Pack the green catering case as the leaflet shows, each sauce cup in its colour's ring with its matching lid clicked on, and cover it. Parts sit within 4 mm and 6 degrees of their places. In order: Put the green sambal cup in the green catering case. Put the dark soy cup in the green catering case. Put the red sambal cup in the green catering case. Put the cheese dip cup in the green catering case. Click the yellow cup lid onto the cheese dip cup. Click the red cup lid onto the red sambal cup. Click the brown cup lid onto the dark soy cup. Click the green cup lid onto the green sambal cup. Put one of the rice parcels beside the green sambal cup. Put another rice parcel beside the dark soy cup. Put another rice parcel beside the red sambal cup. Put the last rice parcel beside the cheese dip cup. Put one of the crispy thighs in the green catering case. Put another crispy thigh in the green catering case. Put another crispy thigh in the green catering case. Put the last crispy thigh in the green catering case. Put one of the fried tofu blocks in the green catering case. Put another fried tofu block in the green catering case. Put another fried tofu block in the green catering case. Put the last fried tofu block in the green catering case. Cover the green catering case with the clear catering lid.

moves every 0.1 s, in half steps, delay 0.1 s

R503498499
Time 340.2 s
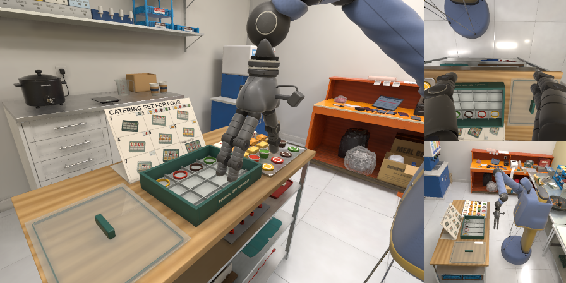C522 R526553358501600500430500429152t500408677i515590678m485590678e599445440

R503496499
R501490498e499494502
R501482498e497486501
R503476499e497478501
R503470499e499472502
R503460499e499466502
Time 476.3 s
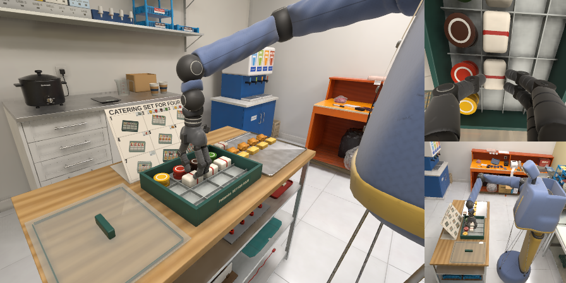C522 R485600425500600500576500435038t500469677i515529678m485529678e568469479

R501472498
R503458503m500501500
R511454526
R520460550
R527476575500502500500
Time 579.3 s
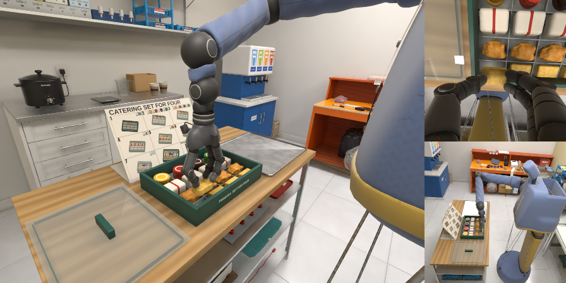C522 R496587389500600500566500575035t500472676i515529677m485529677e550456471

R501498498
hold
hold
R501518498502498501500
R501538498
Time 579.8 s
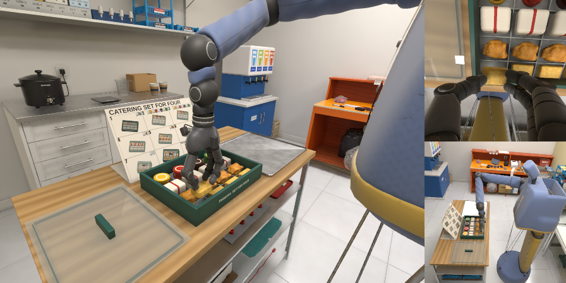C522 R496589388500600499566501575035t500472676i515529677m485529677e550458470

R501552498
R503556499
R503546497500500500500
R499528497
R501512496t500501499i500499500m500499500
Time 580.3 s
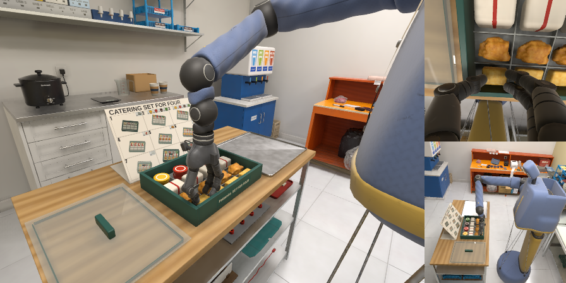C522 R496602389500600500565500576035t500472676i515529677m485529677e549467469

Rt500497500i500501501m500501501
Rt500494501i500503501m500503501
Rt500494501m500504501
hold
Rt500495500m500504500
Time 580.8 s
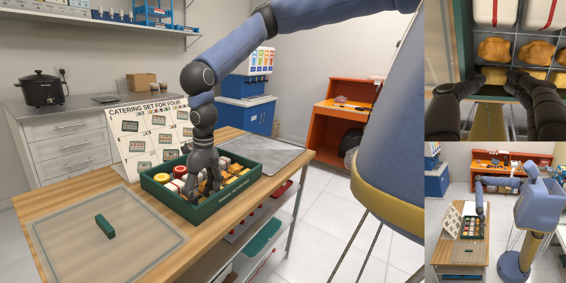C522 R496603389500600500565500576039t500469676i515531678m485531678e549469469

Rt500495501i500501500
Rt500495501m500503500
R503494499494500505500t500494501
R506492502488502511500
R509494505485502514500t500497500m500502500
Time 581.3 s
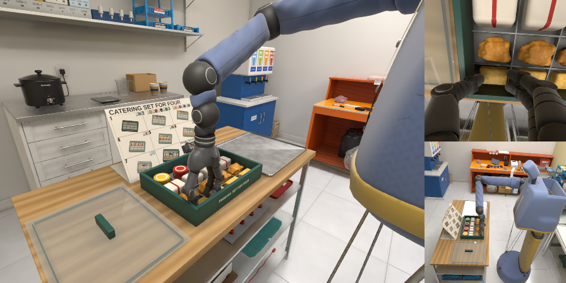C522 R496603389497600497565504576045t500465677i515532678m485533678e552469471

R508496502486500512500t500502500
R501498496491500508500
R497498491
R495500490
R495500490
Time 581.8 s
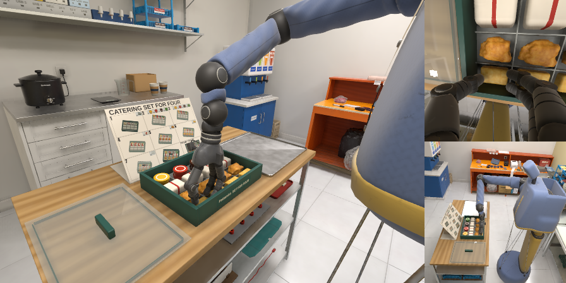C522 R497602389490599489564515575046t500465677i515532678m485535678e564471477

R499498491m500498501
R498498493
Rm500496500
hold
Rm500496499
Rm500496499
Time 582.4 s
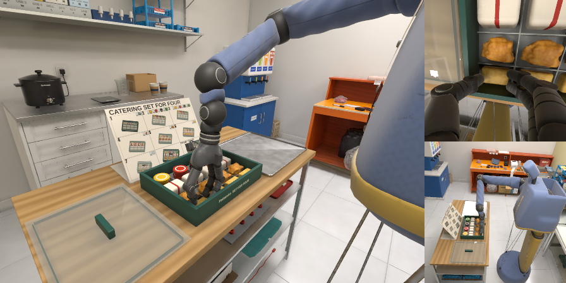C522 R496602388490599489564515575045t500466677i515533678m485534678e563472477

Rm500496499
R503496497m500496499
R506492500
R504484501
R503476499m500498500
R501464496m500499500
R495454494t500505500i500495500m500496501e499466504
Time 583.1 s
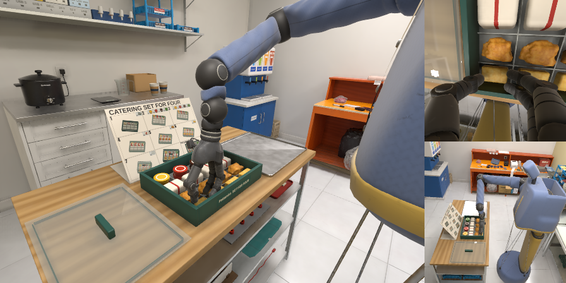C522 R497599389490599489564515575043t500466677i515533678m485530678e564469478

R469452484501500498500t500506500e470460489
R437458474503500497500i500495500m500497500
R412476467506502495500t500504499i500497499m500497499
R401494461506502494500t500501500i500498500m500499500
R398500458506502495500i500499500
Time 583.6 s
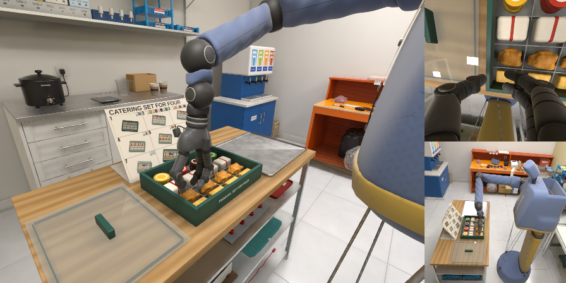C522 R482590383492599491565512575032t500472677i515527678m485526678e546462468

R400502459505500497500m500501500
R402504459506500495500
R400504459505502497500
R398504458507502498500e420502419
R399504460507500498500e420498413
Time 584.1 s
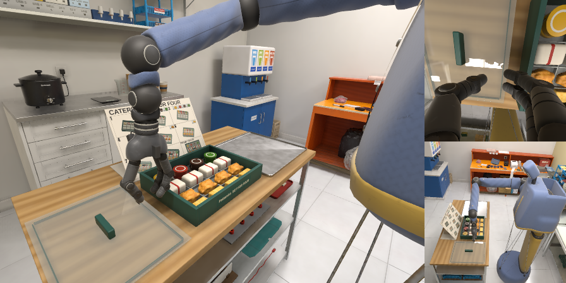C522 R453591372497600495567506574032t500472677i515527678m485527678e522463447

R405502462507500498500
R416502466505502497500
R435500474504502499500
R455500482
R480498492
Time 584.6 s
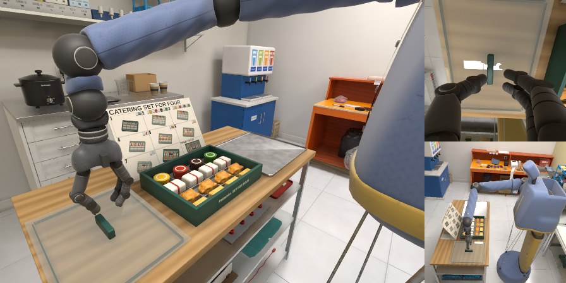C522 R431593364501600499567500574032t500472677i515527678m485527678e507464427

R496498499
hold
hold
hold
hold
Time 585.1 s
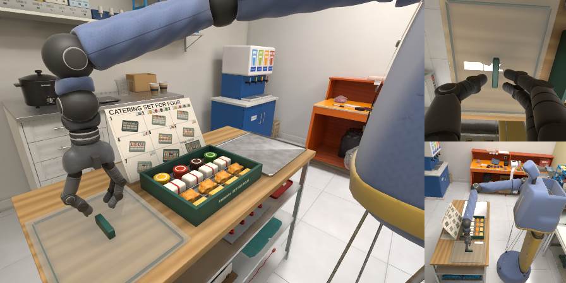C522 R429593363500600500567500574032t500472677i515527678m485527678e506464427

hold
hold
R503500499
hold
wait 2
R506516495
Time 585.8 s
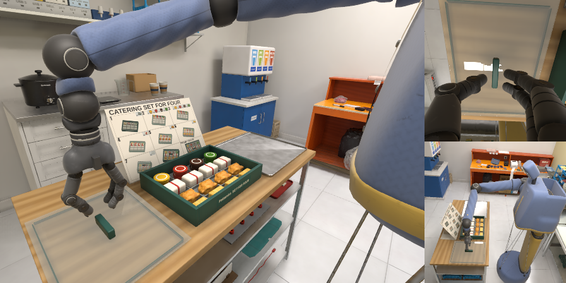C522 R429593363500600500567500574032t500472677i515527678m485527678e507464427

R509536492
R509552492
R509556492
R506548495
R503532497
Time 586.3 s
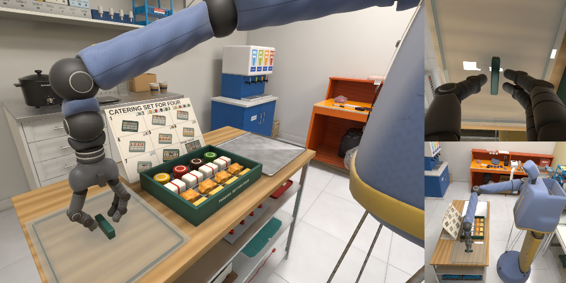C522 R431605362500600500567500574032t500472677i515527678m485527678e506471425

R503516499
hold
hold
Rt500505500i500496500m500496500
Rt500506500i500495500
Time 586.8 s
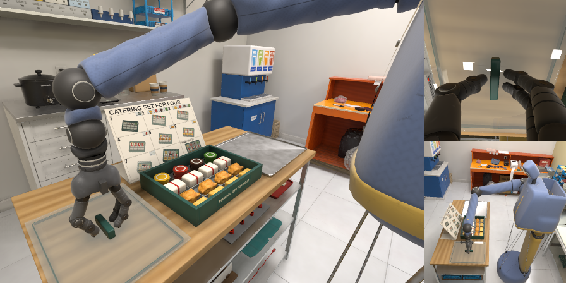C522 R431608362500600500567500574032t500472677i515526678m485527678e506474425

Rt500506500i500495500m500496500
Rt500506500i500495500m500496500
Rt500506500i500495500m500496500
Rt500503500i500495500m500496500
Rt500500499i500495500m500496500
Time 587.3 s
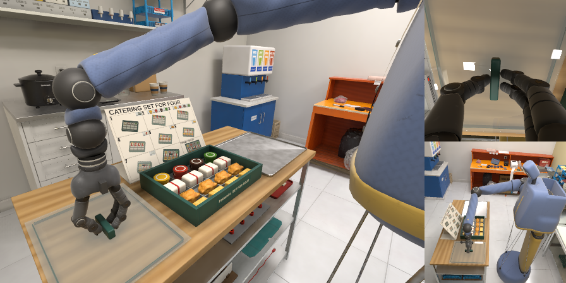C522 R431608362500600500567500574017t500480677i515519678m485520678e506474425

Ri500499500m500496500
Rm500495500
Rt500506498i500496498m500498499
Rt500517494i500487495m500491496
Rt500526488i500480492m500483492
Rt500527487i500478491m500480491
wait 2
R501482498
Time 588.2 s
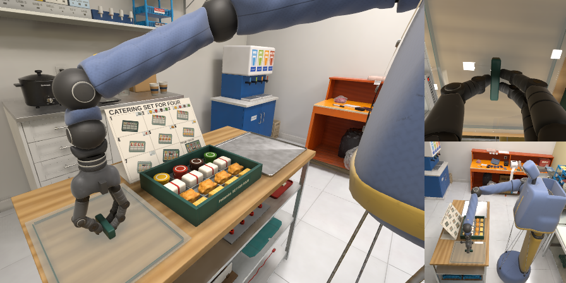C522 R431608362500600500567500574012t500482676i515516678m485517677e506474425

R501464498
R501440498
R503422497
R507410498501506498500
R513410504501514498500e509450519
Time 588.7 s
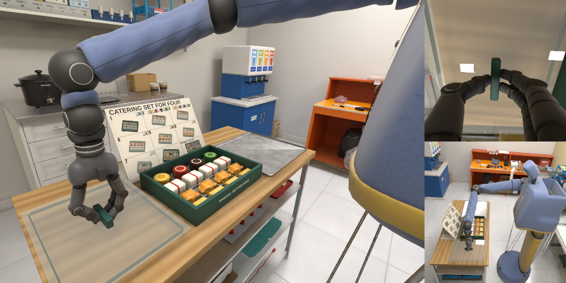C522 R431595362500600500568500574012t500482676i515516678m485517677e507464428

R538434514500524500500e517440533
R562464521500532500500
R576484526500536500500e539488556
R578496526499538497500e542504555
R577496530499536497500
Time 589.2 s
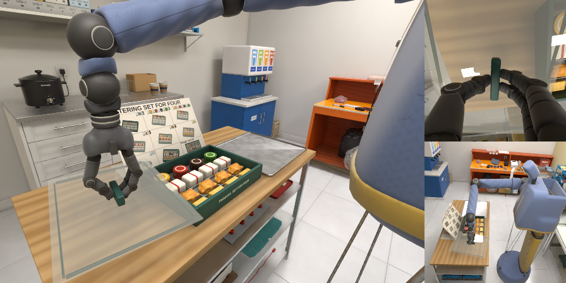C522 R446583367499600500585501553012t500482676i515516678m485517677e516456441

R574496531501536498500
R573498533501536498500
R570498536501536498500
R567498542500538500500
R564496545500536500500e552482548
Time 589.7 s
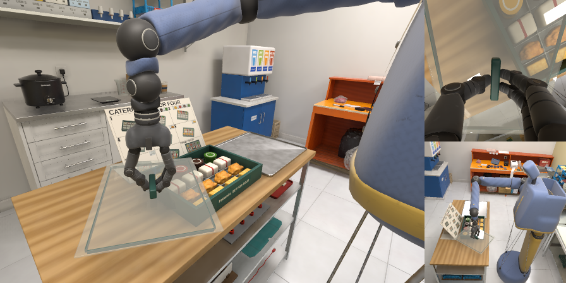C522 R464583376500600500597500523012t500482676i515516678m485517677e528458454

R561496552501536498500e550462543
R555496559501536498500e557476545
R551498564501536498500e568496552
R548498569498536499500e572502552
R541496571498536499500
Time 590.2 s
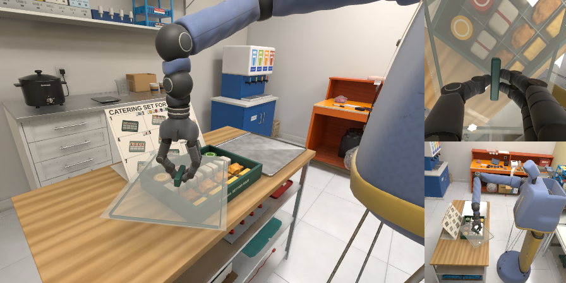C522 R482584394500600500599500484012t500482676i515516678m485517677e549454470

R534494573501536498500
R532498573501536498500
R529498574500536500500
R531496575502536501500
R529498574503534499500
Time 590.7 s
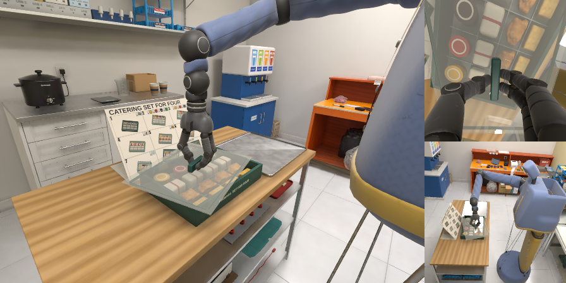C522 R490584413500600499589500454012t500482676i515516678m485517677e565455479

R526504565501528498500e552502522
R522510551500520500500e543502517
R512516529502510501500
R503518509
R500510500
